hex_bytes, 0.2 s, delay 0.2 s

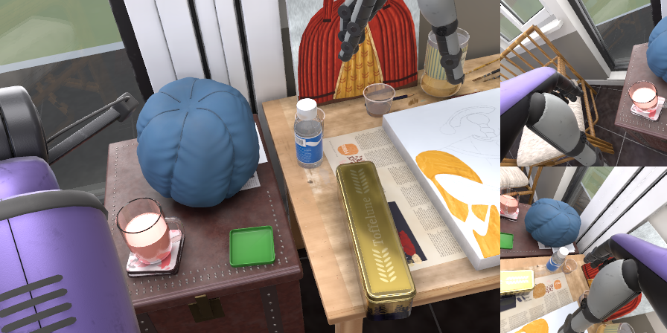R 203 497 755, 0 100 0, -81 0 58, 168, tips 26 -18 216, 37 182 218, 7 183 219, -22 184 213, -49 181 180. L -351 523 396, 0 100 0, 81 0 -58, 168, tips 26 18 216, 37 -182 218, 7 -183 219, -22 -184 213, -49 -181 180. Camera 1305, -9 69 72, 99 13 0

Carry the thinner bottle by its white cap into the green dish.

84688A80880080080017180089180E80075380F80077180080077180080078D840800801800800800800000800800800800800800800800800800800800800800800
